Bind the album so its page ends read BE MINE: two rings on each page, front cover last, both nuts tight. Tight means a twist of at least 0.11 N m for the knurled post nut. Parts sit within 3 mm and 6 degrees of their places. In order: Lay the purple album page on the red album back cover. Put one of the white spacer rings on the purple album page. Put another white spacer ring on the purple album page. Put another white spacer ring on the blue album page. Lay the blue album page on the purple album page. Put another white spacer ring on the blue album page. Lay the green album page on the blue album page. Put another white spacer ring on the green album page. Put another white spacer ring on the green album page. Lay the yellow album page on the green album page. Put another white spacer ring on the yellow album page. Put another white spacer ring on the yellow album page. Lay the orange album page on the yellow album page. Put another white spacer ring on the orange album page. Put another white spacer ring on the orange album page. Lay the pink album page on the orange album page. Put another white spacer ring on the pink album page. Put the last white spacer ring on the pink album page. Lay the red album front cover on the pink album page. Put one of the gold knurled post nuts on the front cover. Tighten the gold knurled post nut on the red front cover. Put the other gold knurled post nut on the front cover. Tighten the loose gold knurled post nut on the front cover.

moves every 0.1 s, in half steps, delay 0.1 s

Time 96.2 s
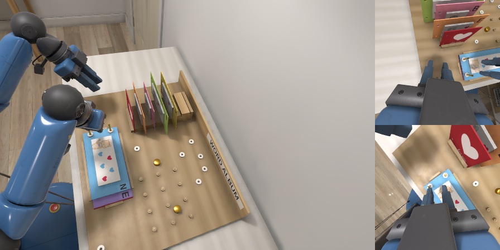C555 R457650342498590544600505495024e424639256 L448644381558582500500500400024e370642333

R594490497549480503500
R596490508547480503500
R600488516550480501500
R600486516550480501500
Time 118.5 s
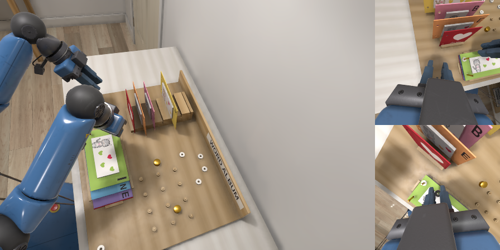C555 R463653346511595529594499466016e426636266 L448644381558582500500500400024e370642333

R407488522
R429500519
R452512512
R477512505
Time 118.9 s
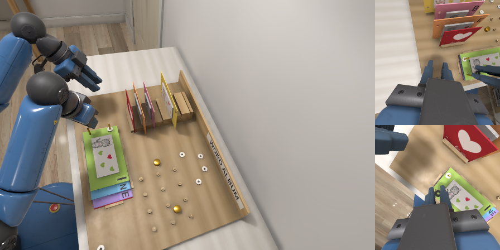C555 R446653350511595529594500466016e420636266 L448644381558582500500500400024e370642333

hold
hold
R500500500
hold
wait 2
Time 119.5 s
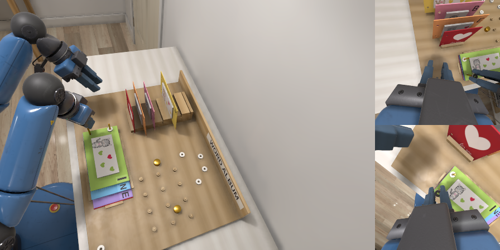C555 R446653350511595529594500466016e420637266 L448644381558582500500500400024e370642333

R501506498
R501510496
R501512496
R501510498
R500512500
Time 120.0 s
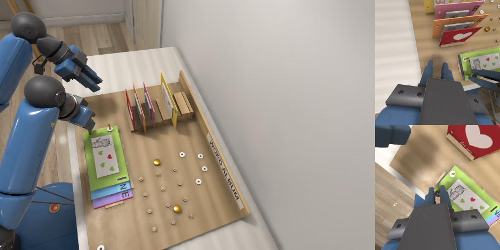C555 R446656349511595529594500466016e419637264 L448644381558582500500500400024e370642333

R500516500
R500524500
R500530500
R500530500
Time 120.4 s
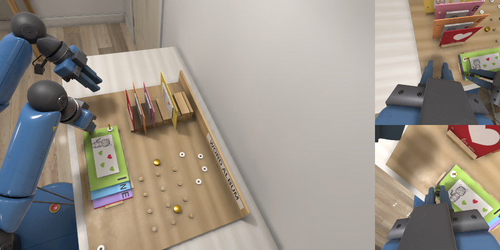C555 R446660350511595529594500466016e419638262 L448644381558582500500500400024e370642333

R500524500
R500514500
hold
hold
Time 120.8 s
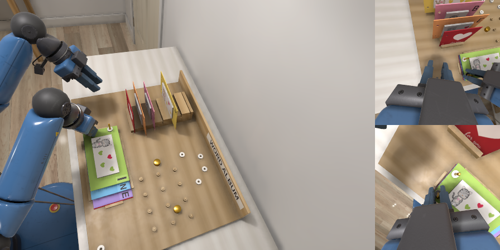C555 R446665350511595529594500466016e419638261 L448644381558582500500500400024e370642333

R498500499500500500510
R498500499500500500508
R500500500
hold
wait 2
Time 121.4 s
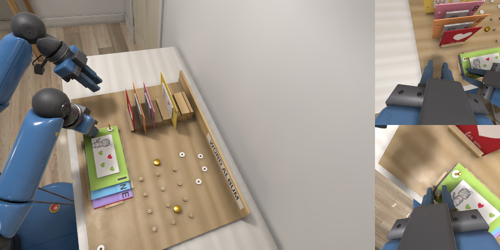C555 R446664350511595529594500466024e418638261 L448644381558582500500500400024e370642333

R500496500
R500474500
R503448499
R518436495506496500500
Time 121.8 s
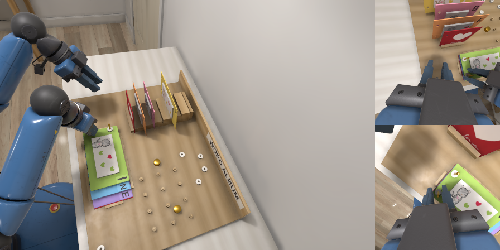C555 R446661349511595529594500466024e419638262 L448644381558582500500500400024e370642333

R539440491516490501500
R564460485527482500500
R582482480534478498500
R589490478539478498500
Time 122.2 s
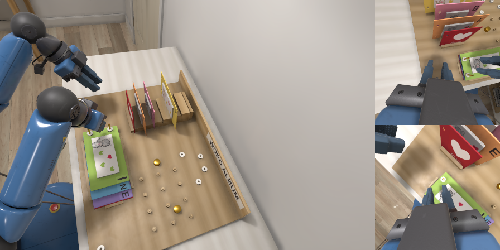C555 R459650347506588548598505478024e423639258 L448644381558582500500500400024e370642333

R588490480540476498500
R588488487540476498500
R590488493539476498500
R592486502540476498500
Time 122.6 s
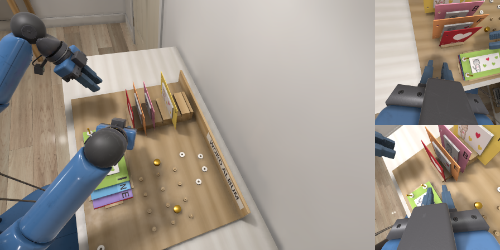C555 R479647343495569572600508499024e428639252 L448644381558582500500500400024e370642333

R591488511540476498500
R591486519540476498500
R589484525539476498500
R584486525537478497500
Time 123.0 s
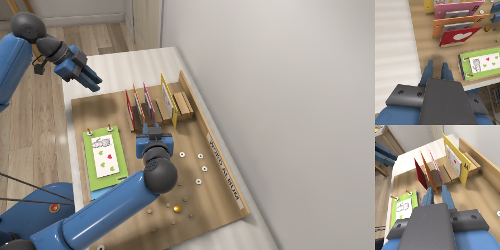C555 R497645346482547586598505518024e439636254 L448644381558582500500500400024e370642333

R577488523534480498500
R565490519530484499500
R554492515524486497500
R532494510515492499500
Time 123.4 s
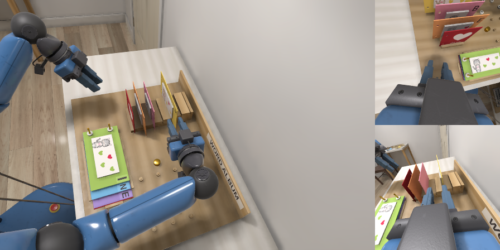C555 R514642351469524592595498532024e459625260 L448644381558582500500500400024e370642333

R511498504
hold
hold
hold
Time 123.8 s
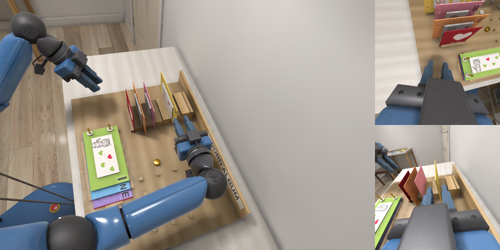C555 R517641352467520592594496534024e465619262 L448644381558582500500500400024e370642333

hold
R490506524
R483510547
R482510549
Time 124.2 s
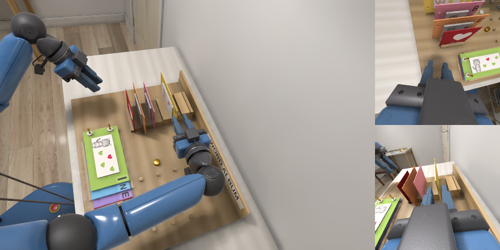C555 R515643357467520592594496534024e465619265 L448644381558582500500500400024e370642333

R485508539
R491504522
hold
hold
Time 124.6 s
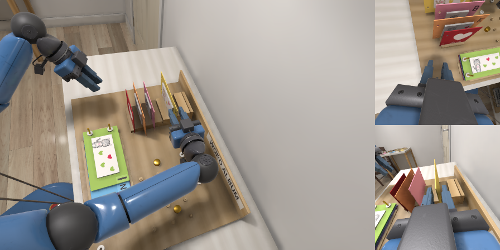C555 R513644363467521592594496534024e465617268 L448644381558582500500500400024e370642333

R501498498500500500476
hold
hold
hold
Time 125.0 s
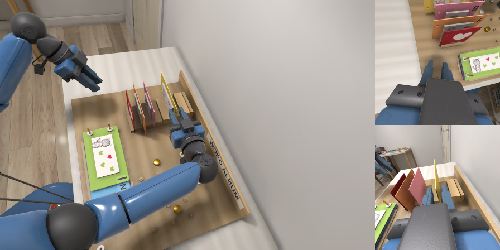C555 R513644362467521592594496534020e465617268 L448644381558582500500500400024e370642333

hold
hold
hold
hold
R498470499
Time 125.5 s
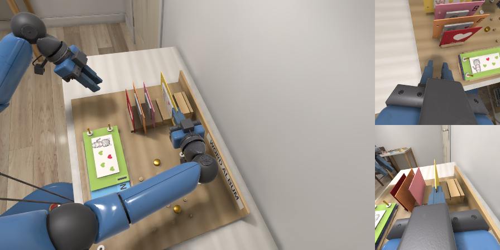C555 R513644362467521592594496534001e465617268 L448644381558582500500500400024e370642333

R498440499
R496420499
R494408498
R491406495499500504500
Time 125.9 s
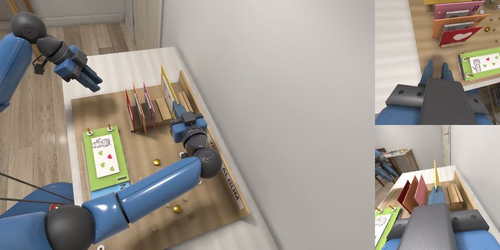C555 R512630362467521592594496534001e463619267 L448644381558582500500500400024e370642333

R489412488497500510500
R480446472490502524500
R469482459481504540500
R465502453479504546500
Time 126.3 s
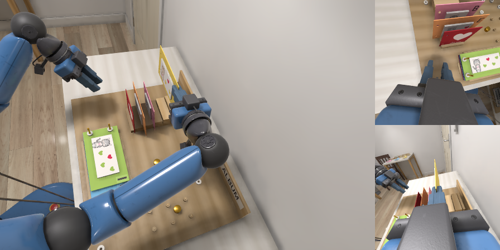C555 R509615358466523591594511533001e461622264 L448644381558582500500500400024e370642333

R464510450478506548500
R463514452478506548500
R463512452478504548500
R463512452478504548500
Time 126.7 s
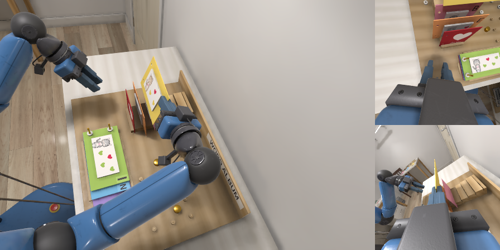C555 R500617347461525589584548523001e455627259 L448644381558582500500500400024e370642333

R463512452476504547500
R463514452476504547500
R461516452478504548500
R457522452478504548500
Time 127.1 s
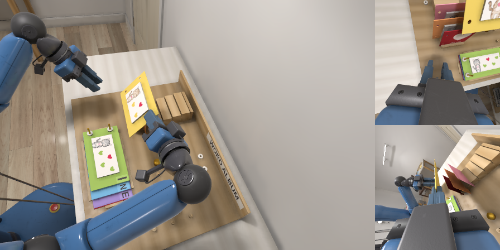C555 R492620336456525586561578509001e449632253 L448644381558582500500500400024e370642333

R455530452478506548500
R452542455479506546500
R446554457480504544500
R445566461481502540500
